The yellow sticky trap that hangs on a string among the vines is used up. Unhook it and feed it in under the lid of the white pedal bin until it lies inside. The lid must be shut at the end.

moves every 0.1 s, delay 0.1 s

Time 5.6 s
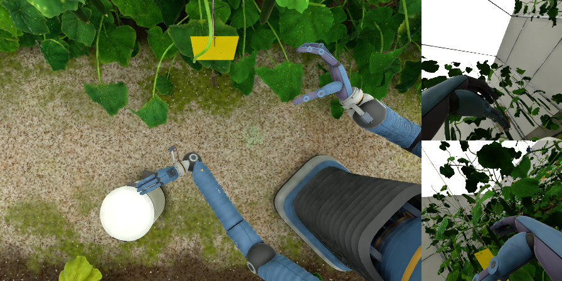C588 R563701299400500503503472596116t515473639i523611642m506611642r489611637e704790259 L431811212415521452519598509048t515490644i523427642m506427642r490426637e550778147

R501520500e498525501 L501519500e499526499
R501519500e497524502 L501518500e499526499
R501518499e497524502 L500517500e499526499
R501518499e497525502 L500517500e499526499
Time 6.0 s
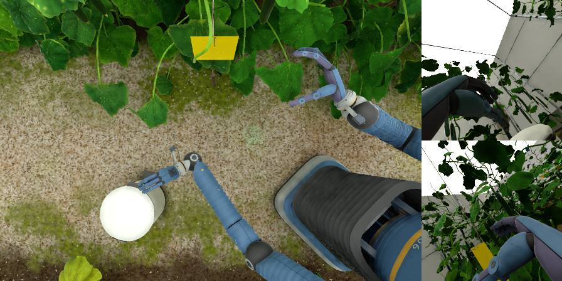C588 R563710299400500503503472596116t515473639i523611642m506611642r489611637e703800260 L431820213415521452519598509048t515490644i523427642m506427642r490426637e550790146

R501518500e496525502 L500517500e499526499
R502515500501500501500e495525504 L500515501e498526499
R502512500e493524508 L499510501e498527498
R501506500e492518509 L499505501501500501500e499522498
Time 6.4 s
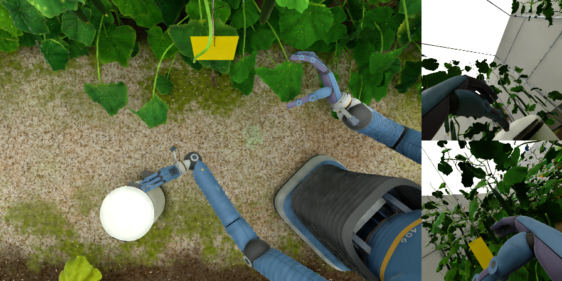C588 R564717299400499503503471596116t515473639i523611642m506611642r489611637e701811261 L430828213415521452519598509048t515490644i523427642m506427642r490426637e549801145

R501500499 L499499501
R502495499 L500494501
R502498499
L502502499
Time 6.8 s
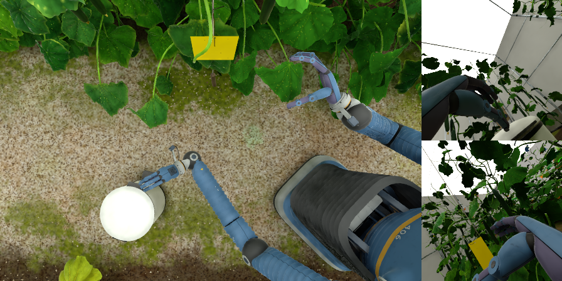C588 R564717299400499503503471596116t515473639i523611642m506611642r489611637e698815264 L430827213415521452518598510048t515490644i523427642m506427642r490426637e549806144

hold
L500500500
L497506501
L492515502
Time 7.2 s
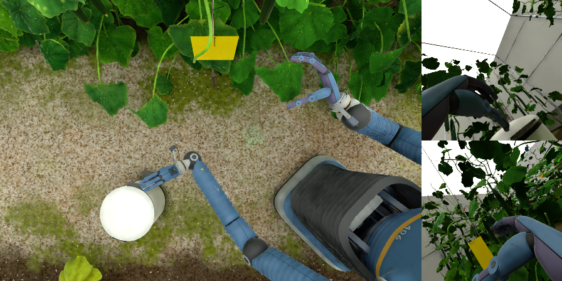C588 R564718299400499503503471596116t515473639i523611642m506611642r489611637e698815263 L429828213415521452518598510048t515490644i523427642m506427642r490426637e549806144

L489526502
L489533499
L487527493
L483514487
